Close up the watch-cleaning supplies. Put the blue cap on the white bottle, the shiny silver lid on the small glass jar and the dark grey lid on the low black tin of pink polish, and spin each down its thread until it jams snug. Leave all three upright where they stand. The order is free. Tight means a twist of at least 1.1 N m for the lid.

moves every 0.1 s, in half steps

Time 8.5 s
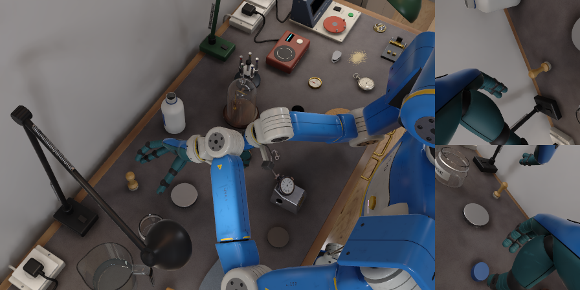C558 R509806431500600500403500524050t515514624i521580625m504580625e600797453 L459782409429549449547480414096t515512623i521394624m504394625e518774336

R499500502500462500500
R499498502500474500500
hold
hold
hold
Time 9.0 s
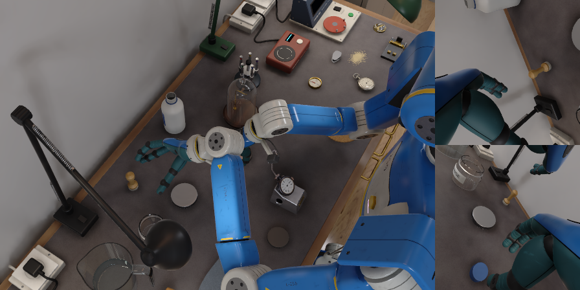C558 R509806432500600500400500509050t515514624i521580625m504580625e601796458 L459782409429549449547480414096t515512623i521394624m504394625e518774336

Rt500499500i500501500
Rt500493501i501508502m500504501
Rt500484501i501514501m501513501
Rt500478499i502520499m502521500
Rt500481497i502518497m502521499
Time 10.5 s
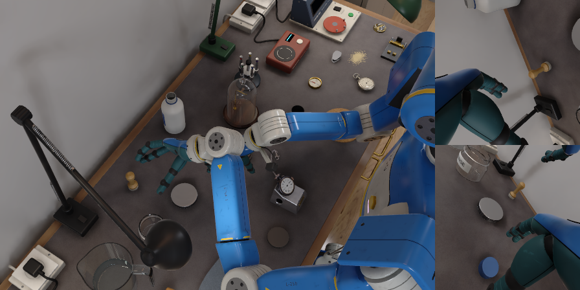C558 R509816432501600500400501510096t515488623i524604625m506606625e606797457 L459782409429549449547480414096t515512623i521394624m504394625e518774336

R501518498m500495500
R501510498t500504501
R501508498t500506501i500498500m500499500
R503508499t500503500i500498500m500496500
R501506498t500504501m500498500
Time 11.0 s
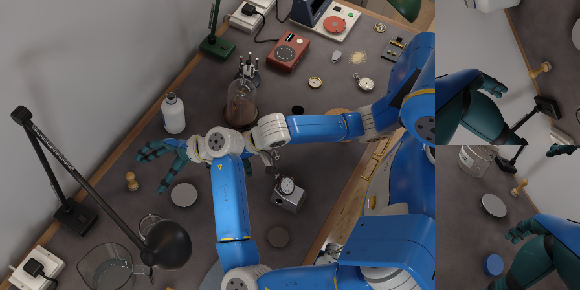C558 R509820432500600500400500510089t516496625i523599625m506600625e607797457 L459782409429549449547480414096t515512623i521394624m504394625e518774336

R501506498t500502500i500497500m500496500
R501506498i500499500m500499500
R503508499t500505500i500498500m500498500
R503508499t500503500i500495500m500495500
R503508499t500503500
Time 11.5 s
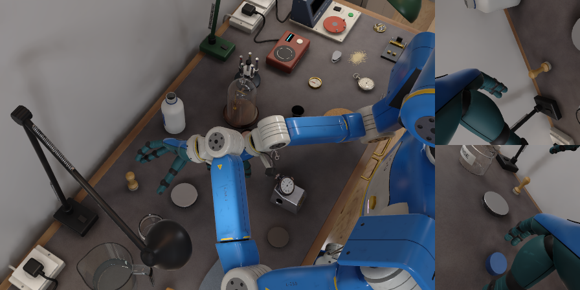C558 R509822432501600500400501510080t516500625i523595625m506597625e608798456 L459782409429549449547480414096t515512623i521394624m504394625e518774336

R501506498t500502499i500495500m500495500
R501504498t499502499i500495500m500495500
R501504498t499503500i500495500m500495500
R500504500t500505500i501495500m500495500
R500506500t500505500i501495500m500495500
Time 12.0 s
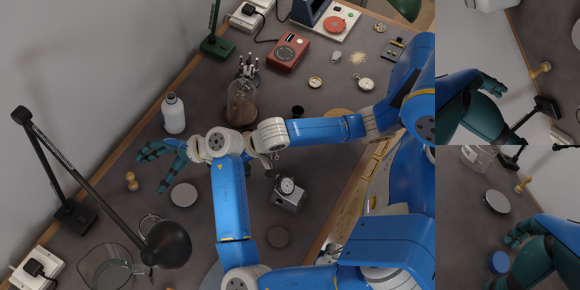C558 R509824432501600500400501510066t515506624i524586625m506588625e609798456 L459782409429549449547480414096t515512623i521394624m504394625e518774336

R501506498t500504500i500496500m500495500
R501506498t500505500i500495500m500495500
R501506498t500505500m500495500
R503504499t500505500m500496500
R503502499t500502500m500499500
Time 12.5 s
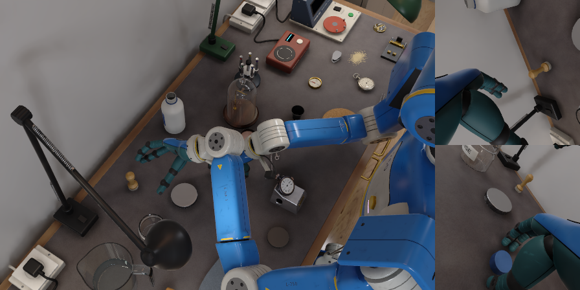C558 R509825432500600500400500510054t515512624i524581625m506582625e609798456 L459782409429549449547480414096t515512623i521394624m504394625e518774336

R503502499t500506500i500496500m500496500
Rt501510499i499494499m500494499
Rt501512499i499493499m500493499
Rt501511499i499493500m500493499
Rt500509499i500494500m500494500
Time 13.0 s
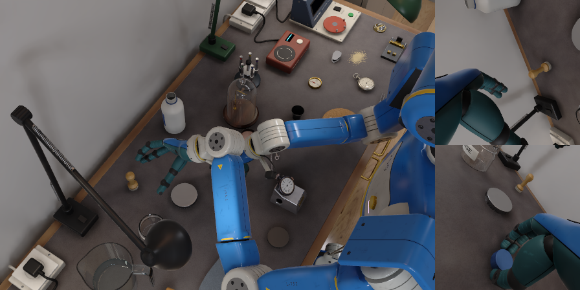C558 R509825432500600500400500509037t516522624i523573625m506575624e609798456 L459782409429549449547480414096t515512623i521394624m504394625e518774336

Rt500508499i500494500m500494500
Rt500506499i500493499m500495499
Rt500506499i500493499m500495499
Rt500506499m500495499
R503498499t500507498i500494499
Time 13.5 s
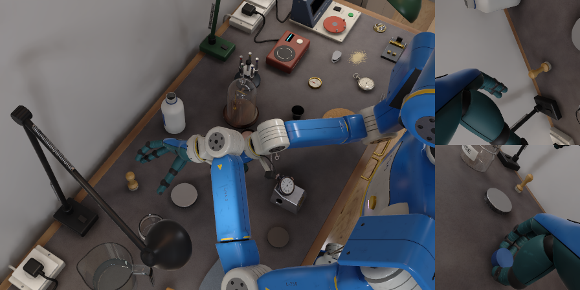C558 R509825432500600500400500510027t516527623i524569625m506569624e609798456 L459782409429549449547480414096t515512623i521394624m504394625e518774336

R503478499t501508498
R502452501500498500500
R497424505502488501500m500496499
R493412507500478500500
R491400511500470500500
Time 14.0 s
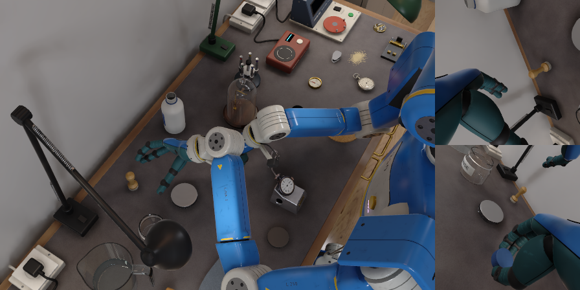C558 R508812433500600500400500501027t516527623i524568625m506569624e605796459 L459782409429549449547480414096t515512623i521394624m504394625e518774336

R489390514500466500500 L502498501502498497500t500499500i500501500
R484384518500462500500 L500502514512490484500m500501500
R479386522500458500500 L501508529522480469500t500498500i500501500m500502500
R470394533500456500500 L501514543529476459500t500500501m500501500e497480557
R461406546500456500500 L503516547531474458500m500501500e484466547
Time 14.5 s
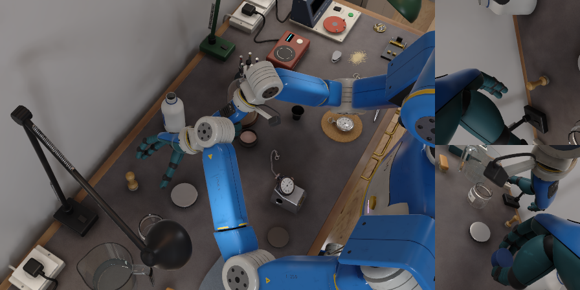C558 R502787439500600500405500468027t516527623i524568625m506569624e590786471 L459785415447568450554482418096t515511623i521396624m504395625e518773343

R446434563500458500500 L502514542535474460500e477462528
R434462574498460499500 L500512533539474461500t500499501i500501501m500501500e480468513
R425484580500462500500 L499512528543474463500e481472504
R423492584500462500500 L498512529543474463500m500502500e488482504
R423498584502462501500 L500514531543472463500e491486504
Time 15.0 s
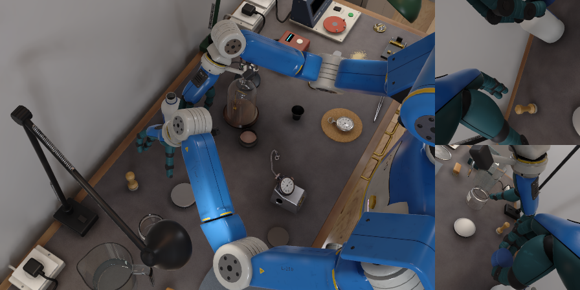C558 R486780457501600500420500439027t516527623i524568625m506569624e576772479 L460790424481593468566488426096t515510624i521397625m504397625e514766347

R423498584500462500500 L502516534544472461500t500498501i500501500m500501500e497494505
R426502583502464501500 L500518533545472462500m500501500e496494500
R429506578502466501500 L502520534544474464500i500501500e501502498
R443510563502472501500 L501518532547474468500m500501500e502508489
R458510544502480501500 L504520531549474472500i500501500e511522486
